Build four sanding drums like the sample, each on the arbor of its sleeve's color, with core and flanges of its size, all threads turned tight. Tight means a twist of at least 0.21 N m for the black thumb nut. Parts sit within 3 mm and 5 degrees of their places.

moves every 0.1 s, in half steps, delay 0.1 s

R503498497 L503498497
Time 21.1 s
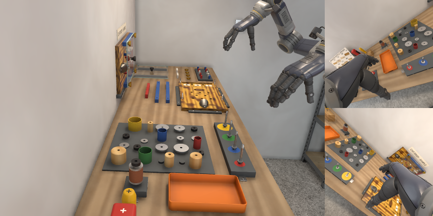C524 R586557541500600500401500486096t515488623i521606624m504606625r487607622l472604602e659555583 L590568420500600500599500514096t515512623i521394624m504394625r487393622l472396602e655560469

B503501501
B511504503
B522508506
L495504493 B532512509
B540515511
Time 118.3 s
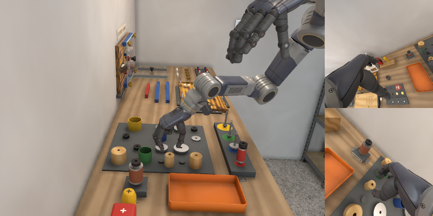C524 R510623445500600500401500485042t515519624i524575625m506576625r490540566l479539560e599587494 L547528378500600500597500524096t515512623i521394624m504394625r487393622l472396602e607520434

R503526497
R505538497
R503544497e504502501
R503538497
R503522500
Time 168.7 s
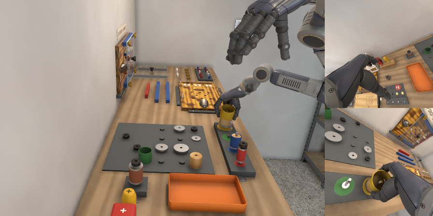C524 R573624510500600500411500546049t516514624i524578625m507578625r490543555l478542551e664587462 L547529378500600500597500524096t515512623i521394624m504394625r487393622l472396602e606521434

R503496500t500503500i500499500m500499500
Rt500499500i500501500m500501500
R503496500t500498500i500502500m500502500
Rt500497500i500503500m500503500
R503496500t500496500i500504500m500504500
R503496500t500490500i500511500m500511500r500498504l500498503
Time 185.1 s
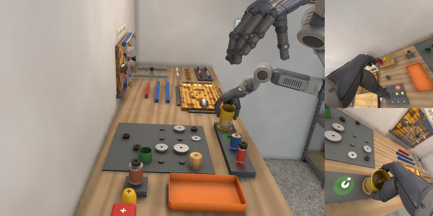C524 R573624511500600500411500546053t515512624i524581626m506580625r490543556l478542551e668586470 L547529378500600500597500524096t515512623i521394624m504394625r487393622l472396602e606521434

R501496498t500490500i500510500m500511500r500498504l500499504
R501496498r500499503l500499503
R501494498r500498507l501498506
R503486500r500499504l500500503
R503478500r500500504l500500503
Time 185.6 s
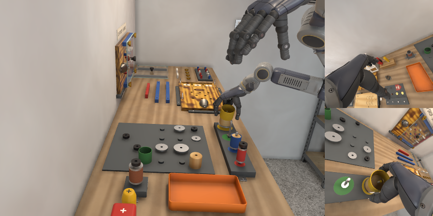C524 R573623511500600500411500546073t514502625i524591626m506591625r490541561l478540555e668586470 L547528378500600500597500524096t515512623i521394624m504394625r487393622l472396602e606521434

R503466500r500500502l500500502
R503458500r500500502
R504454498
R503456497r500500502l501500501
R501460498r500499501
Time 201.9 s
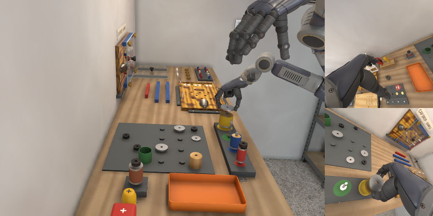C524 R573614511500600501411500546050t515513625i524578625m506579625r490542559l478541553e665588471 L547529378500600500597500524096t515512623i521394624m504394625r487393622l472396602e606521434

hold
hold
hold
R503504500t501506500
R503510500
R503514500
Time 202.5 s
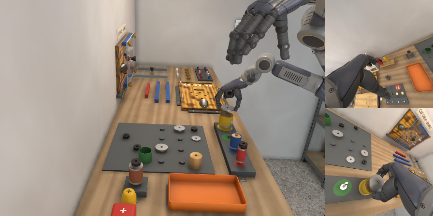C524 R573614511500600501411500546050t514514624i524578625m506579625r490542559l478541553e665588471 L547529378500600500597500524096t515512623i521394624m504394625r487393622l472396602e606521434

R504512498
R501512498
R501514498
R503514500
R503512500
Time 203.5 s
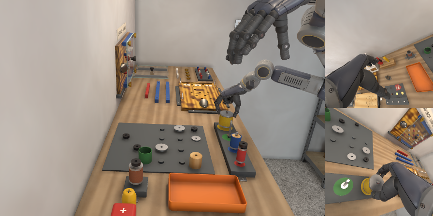C524 R573621511500600501411500546050t515513625i524579625m506579625r490542559l478541553e667586471 L547528378500600500597500524096t515512623i521394624m504394625r487393622l472396602e606521434

Rt501505499i500496500
R503498500t500502500i500498500m500499500
Rt500499500i500501500m500501500
R501492498500498500500t500498500i500502500m500502500
R498474496500496500500t500497500i500503500m500504500
R491456492499494502500t500496500i500504500m500504500
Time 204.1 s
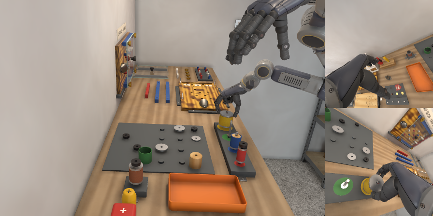C524 R573620511500600501411500546053t515512625i524580625m506580625r490542559l478541553e667587471 L547529378500600500597500524096t515512623i521394624m504394625r487393622l472396602e606521434

R460458480500490500500t500493500i500508500m500507500r500500502l500500502
R427472466500486500500t500495500r500500503l500500503
R410488458500484500500r500500504l500500503
R407498455500484500500
R409504457500484500500r500500502l500500502
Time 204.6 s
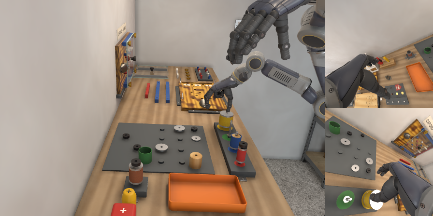C524 R559612504500600500407500536067t515505625i524588625m506588625r490542561l478541556e652593477 L547528378500600500597500524096t515512623i521394624m504394625r487393622l472396602e606521434

R410510455500484500500r500500502
R412512456499486502500
R412514456499486502500l500500501
R410514455500484503500r500499501
R409514457500484503500l501499501
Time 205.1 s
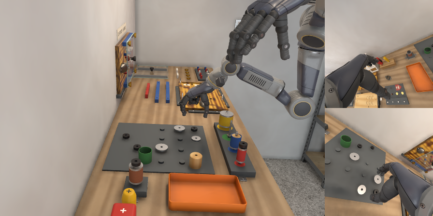C524 R534616492501600500403501522068t515505625i524588625m506588625r490542564l478541558e629596480 L547528378500600500597500524096t515512623i521394624m504394625r487393622l472396602e606521434

R409516457499484502500r500499501
R410516455500484500500r500499501
R410514455500486503500l500499501
R409514457500486503500
R410514458500484503500
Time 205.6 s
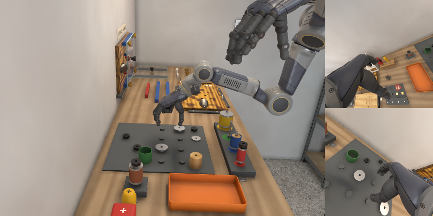C524 R508620480501600500400501508068t515505625i524588625m506588625r490540566l479540559e608592480 L547529378500600500597500524096t515512623i521394624m504394625r487393622l472396602e607521434

R412514459500484503500
R421514461499486502500l501500500
R433510466499488502500
R452506476500492503500
R470504486500496503500
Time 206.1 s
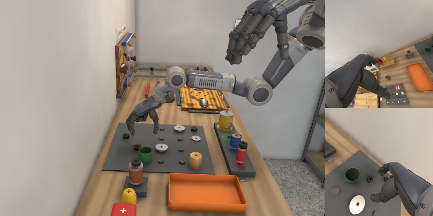C524 R485624469501600500400501494068t515505625i524588625m506588625r490540566l479539560e588582479 L547529378500600500597500524096t515512623i521394624m504394625r487393622l472396602e607521434

R488502493
hold
hold
hold
R504506498t500502500i500496500m500496500
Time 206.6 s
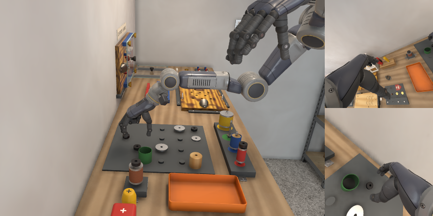C524 R480625468500600500400500492068t515505625i524588625m506588625r490540566l479539559e584579478 L547528378500600500597500524096t515512623i521394624m504394625r487393622l472396602e607521434

R504514498t500510500i500488500m500488500
R504520498t500510500i500488500m500488500
R503522500t500510500i500489500m500489500
R503524500t500508500m500495500
R503522500t500501500i500498500m500498500
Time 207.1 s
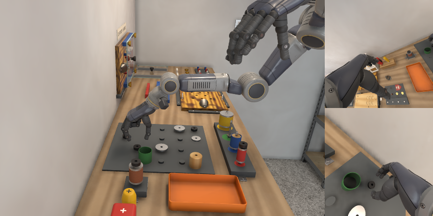C524 R480630468500600500400500492046t515515625i524576626m506576625r490540566l479539559e584579478 L547529378500600500597500524096t515512623i521394624m504394625r487393622l472396602e607521434

R504522498t501505499i500496499m500497499r500500497l500500498
R504522498t500501500i500499500m500499500r501500500l500500501
R504520498t500505499i500498500m500498500r500500499l500500499
R504518498t500501500i500502500m500501500r500500502l500500501
R503512500m500501500
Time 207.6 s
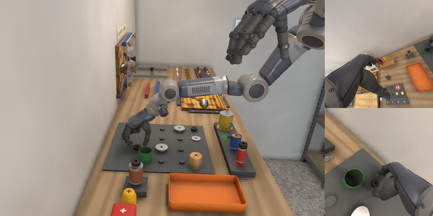C524 R481636468500600500400500492037t515520624i524572625m506572625r490540565l479539559e584579478 L547529378500600500597500524096t515512623i521394624m504394625r487393622l472396602e607521434

R503508500r500500501
R501504498
R504504498
R504502498
hold
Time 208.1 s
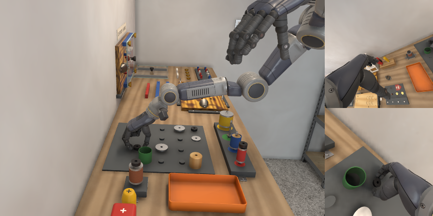C524 R481639468500600500400500492037t515521624i524573625m506573625r490540566l478539559e584579478 L547529378500600500597500524096t515512623i521394624m504394625r487393622l472396602e607521434

hold
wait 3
R503494500
hold
hold
hold
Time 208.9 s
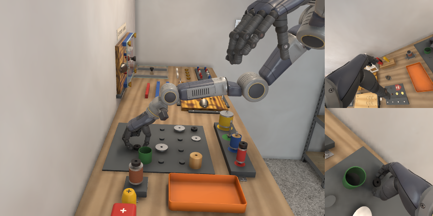C524 R481639468500600500400500492037t515521624i524573625m506573625r490540566l478539559e584579478 L547528378500600500597500524096t515512623i521394624m504394625r487393622l472396602e607521434

Rt500505500i500493500m500492500
Ri500490500m500490500
Rt500505500i500494500m500495500
Rt500504500i500496500m500496500
Rt500504500
Rt500502500i499499500m500499500
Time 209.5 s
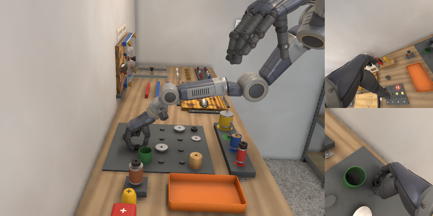C524 R481639468500600500400500492024t515526624i524565625m506565625r490540566l478539559e584579478 L547529378500600500597500524096t515512623i521394624m504394625r487393622l472396602e607521434

Rt500507498i499497499m500497499r500501498l500500498
Rt501513496i499494498m500495497r500500497l501500497
Rm500494497r500500497
Rt501513497i499492498m500493498r500500497l501501497
Rr500500497
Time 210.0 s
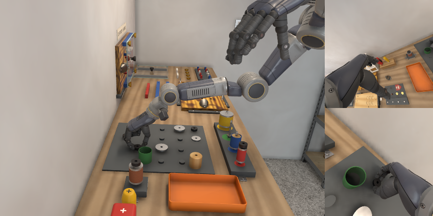C524 R481639468500600500400500492021t515528624i524565625m506563624r490540563l479539557e584579478 L547529378500600500597500524096t515512623i521394624m504394625r487393622l472396602e607521434

Rr500500497l500501498
Rr500500497l500500498
R504494498
R504488498r500501497l500501498
R503474500
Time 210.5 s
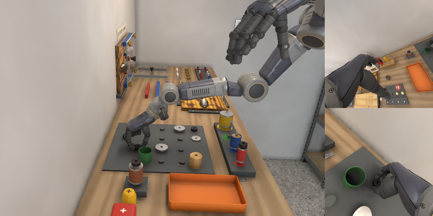C524 R481639468500600500400500492020t515528624i524564625m507563625r490540559l479540553e584579478 L547529378500600500597500524096t515512623i521394624m504394625r487393622l472396602e607521434

R501454498
R506432499500496500500r499501499l500501499
R512412502500492500500
R530408511500488500500
R553418523500486500500r500501499l500500499
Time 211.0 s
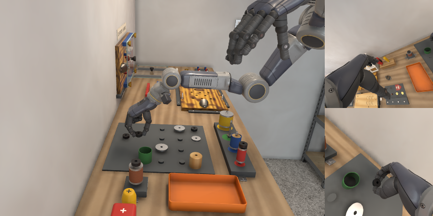C524 R482622468499600500401499488020t515528624i524564625m507563625r490542557l478542552e585580479 L547529378500600500597500524096t515512623i521394624m504394625r487393622l472396602e607521434

R574442532500486500500
R588468538500486497500
R597488543500484497500
R598498544500484500500
R597502543500484500500
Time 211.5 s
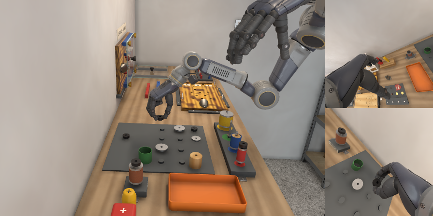C524 R504611478499600500403499474020t515528624i524564625m507563625r490542556l478542551e598588483 L547528378500600500597500524096t515512623i521394624m504394625r487393622l472396602e607521434

R597502543500486497500
R599502543500486497500
R599500543500484497500
R598500544501484498500
R597502543500484500500
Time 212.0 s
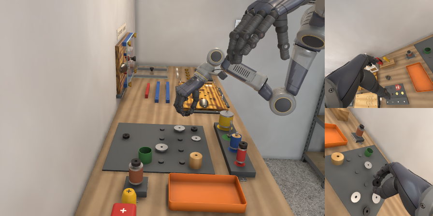C524 R530611490499600500408500461020t515528624i524564625m507563625r490542556l478542551e617595484 L547528378500600500597500524096t515512623i521394624m504394625r487393622l472396602e606521434

R598502544498486499500
R598502544500486497500
R598502544501484498500
R597500543500484500500
R592500539498486499500
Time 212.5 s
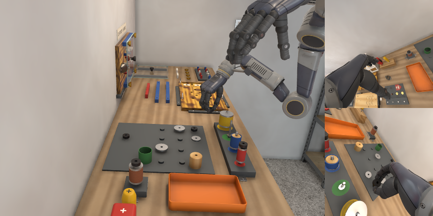C524 R556612502499600500414499448020t515528624i524564625m507563625r490542556l478542551e630596480 L547528378500600500597500524096t515512623i521394624m504394625r487393622l472396602e606521434

R585502536500488497500
R567502529500490497500
R546500520498492499500
R527500512
hold
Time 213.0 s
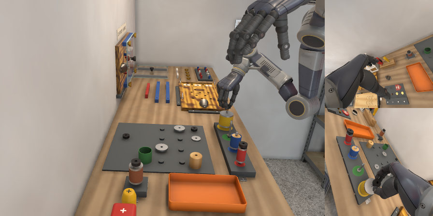C524 R573612510499600500420499440020t515528624i524564625m507563625r490542556l478542551e634596477 L547528378500600500597500524096t515512623i521394624m504394625r487393622l472396602e606521434

R503500500501500498500
hold
hold
hold
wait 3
R500506500
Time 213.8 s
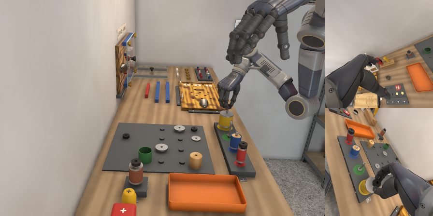C524 R573612511500600500420500440020t515528624i524564625m507563625r490542556l478542551e634596477 L547528378500600500597500524096t515512623i521394624m504394625r487393622l472396602e606521434

R498512499
R500514497
R501512498
R503510500
R504508498
